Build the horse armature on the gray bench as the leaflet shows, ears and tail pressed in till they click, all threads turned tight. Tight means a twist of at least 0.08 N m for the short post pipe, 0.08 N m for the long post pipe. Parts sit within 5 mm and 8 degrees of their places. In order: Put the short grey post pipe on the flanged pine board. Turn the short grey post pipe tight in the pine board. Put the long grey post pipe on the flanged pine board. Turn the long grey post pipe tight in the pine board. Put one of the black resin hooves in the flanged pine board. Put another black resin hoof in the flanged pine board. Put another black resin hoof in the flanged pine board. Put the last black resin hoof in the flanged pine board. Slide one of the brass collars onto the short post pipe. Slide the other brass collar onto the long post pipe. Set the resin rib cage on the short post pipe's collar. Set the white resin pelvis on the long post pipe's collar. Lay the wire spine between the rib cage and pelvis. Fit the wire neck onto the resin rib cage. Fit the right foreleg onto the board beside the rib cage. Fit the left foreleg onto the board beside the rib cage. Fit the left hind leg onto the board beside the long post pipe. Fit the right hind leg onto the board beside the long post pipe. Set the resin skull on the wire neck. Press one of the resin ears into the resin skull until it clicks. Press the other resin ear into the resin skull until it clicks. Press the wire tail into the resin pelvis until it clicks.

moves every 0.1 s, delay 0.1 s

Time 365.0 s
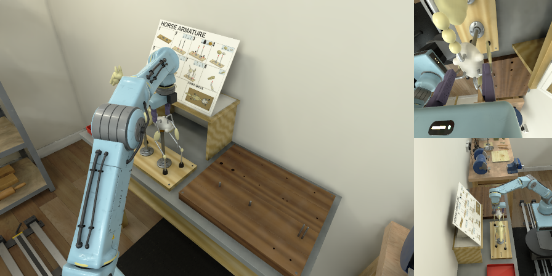C537 R468621441501600500562500579052e455579362

hold
R499495501
R498489501
R498483499
R498481496499500500503
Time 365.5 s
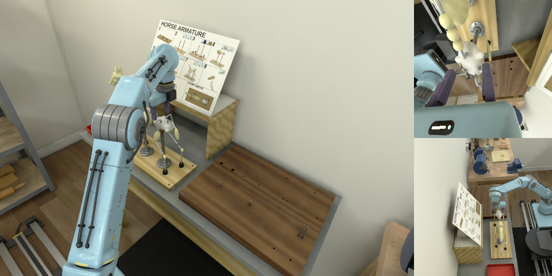C537 R468617441501600500562500578052e455579363

R497484488
R496489479500500500507
R495488466
R493488457500500500506
R492488451
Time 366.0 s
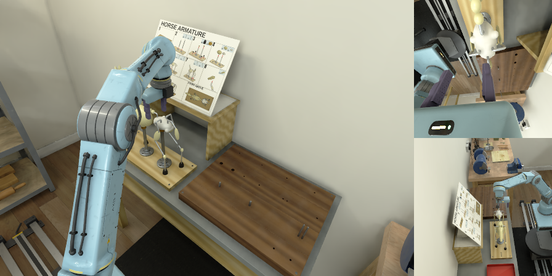C537 R466610427501600499562500578065e453568348

R491487448500500500505
R492487450
R492489455499500501500
R494492467
R497494478
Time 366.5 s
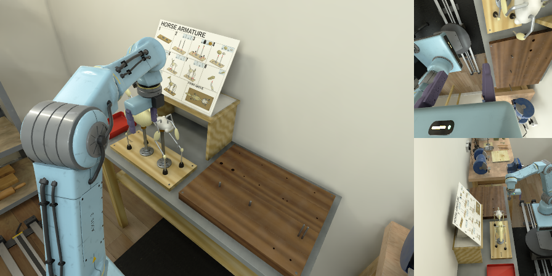C537 R463604402500600500562500579070e449557323

R499497490
hold
hold
R500500500
hold
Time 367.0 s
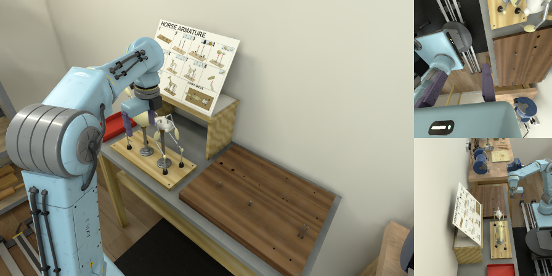C537 R463603400500600499562501578070e448556321

hold
hold
hold
hold
hold
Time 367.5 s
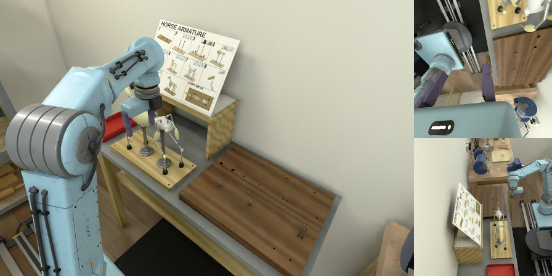C537 R463603399500600499562501578070e448556321

done
